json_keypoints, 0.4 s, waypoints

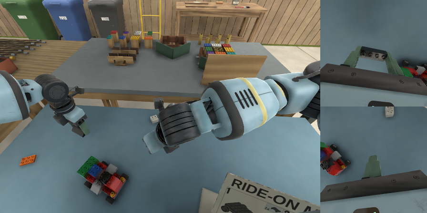R 442 -30 882, 38 18 -91, 44 -90 1, 0. L 570 273 827, 0 -1 -100, -57 -82 1, 63. Base. Head -7 46. Camera 200 -10 1297, 69 -8 -72, -12 -99 0
{"right": {"points": [396.3, -51.6, 990.5, 437.2, -21.0, 881.5, 446.1, -38.9, 881.6]}, "left": {"points": [569.4, 273.9, 947.5, 546.1, 238.9, 827.7, 593.5, 306.8, 827.3]}, "base": [0.0, 0.0, 0.000], "head": [-0.120, 0.799]}

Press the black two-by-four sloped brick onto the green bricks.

{"right": {"points": [326.5, 37.2, 958.7, 378.1, 86.2, 861.5, 390.3, 69.3, 861.6]}, "left": {"points": [515.3, 239.7, 967.5, 479.4, 232.7, 847.5, 551.3, 245.6, 847.5]}, "head": [-0.118, 0.798]}
